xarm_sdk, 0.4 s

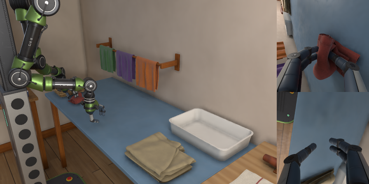R 283 -243 122, 48 20 -85, 78 34 52, 34, tips 0 -26 146, 12 25 146, -12 25 146. L 356 324 43, 34 -71 -61, -27 55 -79, 20, tips 0 19 145, 12 -18 146, -12 -19 147. Base. Camera -291 -1441 811, 54 75 -38, 80 -59 -3
right.set_servo_cartesian([282.7, -243.0, 121.7, 148.7, 0.4, 113.1])
right.set_gripper_position(227)
right.move_thumb(0.0, -25.8, 145.8)
right.move_index(11.5, 24.7, 146.5)
right.move_middle(-11.5, 25.1, 146.4)
left.set_servo_cartesian([355.6, 324.4, 43.0, -127.9, -0.3, -153.9])
left.set_gripper_position(136)
left.move_thumb(0.0, 18.8, 144.8)
left.move_index(11.5, -18.3, 146.4)
left.move_middle(-11.5, -18.5, 146.5)
base.move(0.0, 0.0, 0.0)

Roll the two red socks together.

right.set_servo_cartesian([282.8, -242.8, 121.8, 148.7, 0.5, 113.1])
right.set_gripper_position(230)
right.move_thumb(0.0, -25.9, 146.1)
right.move_index(11.5, 24.9, 146.5)
right.move_middle(-11.5, 24.9, 146.4)
left.set_servo_cartesian([353.0, 329.4, 57.3, -133.3, 0.2, -154.6])
left.set_gripper_position(275)
left.move_thumb(0.0, 30.0, 145.9)
left.move_index(11.5, -28.8, 146.7)
left.move_middle(-11.5, -28.8, 146.8)
base.move(-0.1, -0.1, 0.0)
